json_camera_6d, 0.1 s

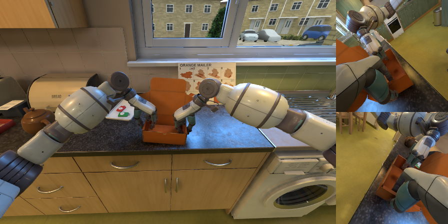R 82 100 660, 9 83 55, -99 3 11, 0, tips 22 43 153, 25 68 153, 9 57 77. L -105 72 664, -1 83 56, -100 -4 5, 13, tips 21 -33 153, 23 -78 155, 8 -54 93. Base. Head 0 34. Camera 491, 0 -83 -56
{"right": {"position": [0.082, 0.100, 0.660], "rotation": [-0.069, 0.558, -0.827, -0.994, 0.032, 0.105], "gripper": 0.000, "thumb": [0.022, 0.043, 0.153], "index": [0.025, 0.068, 0.153], "middle": [0.009, 0.057, 0.077]}, "left": {"position": [-0.105, 0.072, 0.664], "rotation": [-0.068, 0.562, -0.824, -0.998, -0.043, 0.053], "gripper": 0.013, "thumb": [0.021, -0.033, 0.153], "index": [0.023, -0.078, 0.155], "middle": [0.008, -0.054, 0.093]}, "base": [0.000, 0.000, 0.000], "head": [-0.001, 0.593]}

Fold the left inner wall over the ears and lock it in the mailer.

{"right": {"position": [0.081, 0.104, 0.663], "rotation": [-0.070, 0.555, -0.829, -0.994, 0.031, 0.105], "gripper": 0.000, "thumb": [0.023, 0.054, 0.150], "index": [0.025, 0.066, 0.153], "middle": [0.009, 0.056, 0.079]}, "left": {"position": [-0.111, 0.078, 0.670], "rotation": [-0.067, 0.562, -0.825, -0.998, -0.042, 0.052], "gripper": 0.012, "thumb": [0.022, -0.032, 0.153], "index": [0.023, -0.073, 0.155], "middle": [0.008, -0.054, 0.092]}, "base": [0.000, 0.000, 0.000], "head": [-0.003, 0.593]}
